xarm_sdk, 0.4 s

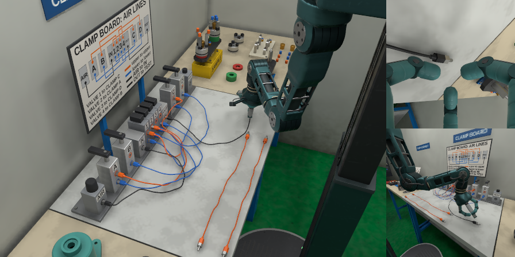R 306 -343 53, 17 -56 -81, 20 -78 59, 29, tips 0 -23 136, 20 11 137, -20 11 136. Base. Camera 29 923 973, 31 -71 -64, -92 -40 0
arm.set_servo_cartesian([306.0, -343.4, 53.1, 144.0, -1.3, 15.3])
arm.set_gripper_position(165)
arm.move_thumb(0.0, -22.7, 136.4)
arm.move_index(19.6, 11.3, 136.9)
arm.move_middle(-19.6, 11.3, 136.5)
base.move(0.0, 0.0, 0.0)

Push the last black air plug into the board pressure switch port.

arm.set_servo_cartesian([301.2, -347.1, 49.9, 144.6, 0.1, 12.6])
arm.set_gripper_position(166)
arm.move_thumb(0.0, -22.8, 136.6)
arm.move_index(19.3, 11.1, 136.8)
arm.move_middle(-20.1, 11.8, 137.0)
base.move(0.2, 0.0, 0.0)
